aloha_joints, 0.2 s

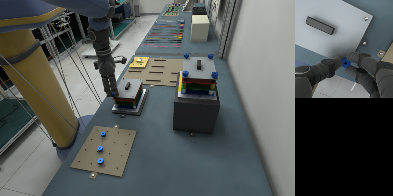R joints 83 71 -119 130 -63 -24 -129, 440 -404 106, 0 0 -100, 5 -100 0, 7, tips 0 -15 177, 15 14 177, -15 14 178. Torso joints 897. Base. Camera 570 -1029 538, 3 78 -62, 99 -10 -7
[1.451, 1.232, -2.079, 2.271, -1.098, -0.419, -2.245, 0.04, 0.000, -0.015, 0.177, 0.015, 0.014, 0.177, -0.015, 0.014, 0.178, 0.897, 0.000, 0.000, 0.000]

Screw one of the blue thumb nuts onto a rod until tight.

[1.434, 1.239, -2.056, 2.269, -1.104, -0.417, -1.961, 0.00, 0.000, -0.008, 0.174, 0.015, 0.012, 0.176, -0.015, 0.009, 0.176, 0.897, 0.000, 0.000, 0.000]
